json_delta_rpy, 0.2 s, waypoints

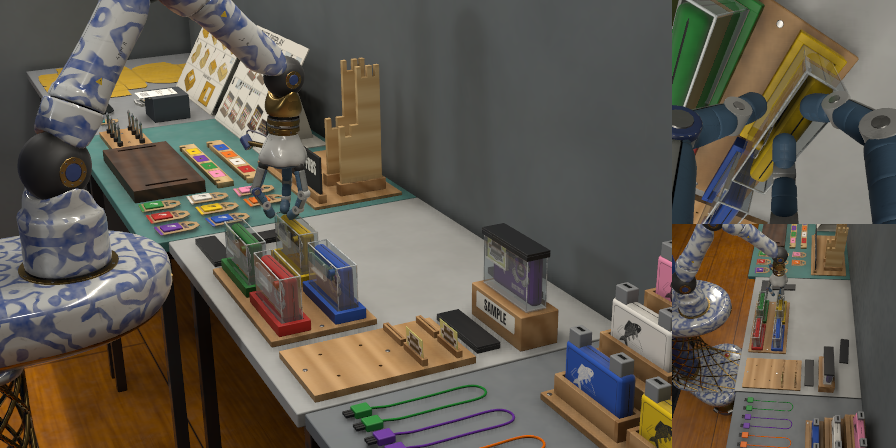R 472 119 126, -8 0 -100, 100 1 -8, 27, tips 0 -22 147, 18 11 147, -18 11 146. Base. Camera -115 -1612 780, 35 87 -35, 92 -39 -4

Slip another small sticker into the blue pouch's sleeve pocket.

{"arm": {"position": {"x": -0.1, "y": -0.9, "z": 1.8}, "grip": 0.22, "thumb": {"thumb_x": 0.0, "thumb_y": -1.3, "thumb_z": -0.1}, "index": {"index_x": 2.1, "index_y": 1.0, "index_z": 0.1}, "middle": {"middle_x": -1.9, "middle_y": 0.9, "middle_z": 0.1}}, "base": {"forward": 0.1, "left": 0.1, "turn_left": 0.0}}
